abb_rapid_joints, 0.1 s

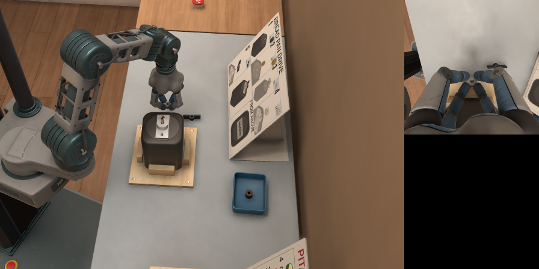R joints -8 -63 16 109 0 55 92, 347 365 90, 0 0 -100, 93 -37 0, 19, tips 0 -19 157, 20 0 157, 0 19 157, -18 0 157. Torso joints 510. Base. Camera 860 -593 1360, -22 56 -80, 91 41 3
MoveAbsJ [-7.7,-62.7,15.8,108.6,0.1,55.3,92.2], vmax, fine, tool0;
g_MoveTo 18.9;
Set_thumb [0.0,-18.9,156.5];
Set_index [19.8,0.0,157.0];
Set_middle [0.0,19.0,156.6];
Set_ring [-17.8,0.0,156.9];
Set_torso [509.8];
Set_base [0.0,0.0,0.0];

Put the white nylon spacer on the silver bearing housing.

MoveAbsJ [-7.7,-61.4,10.1,105.6,0.1,64.4,90.7], vmax, fine, tool0;
g_MoveTo 4.0;
Set_thumb [0.0,-15.9,155.3];
Set_index [13.0,0.0,154.2];
Set_middle [0.0,12.8,153.8];
Set_ring [-11.0,0.0,153.5];
